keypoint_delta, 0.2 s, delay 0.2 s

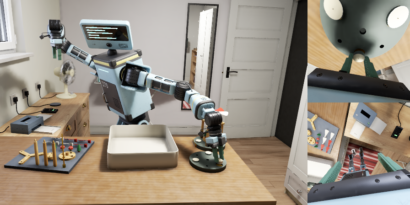R -646 176 1701, 0 100 0, -58 0 82, 110. L 360 610 1167, 19 95 -23, 78 0 63, 33. Base. Camera 666, 1 27 96, 100 -3 0

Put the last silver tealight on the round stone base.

R500500500 L501509500496499498503499503 B500500500
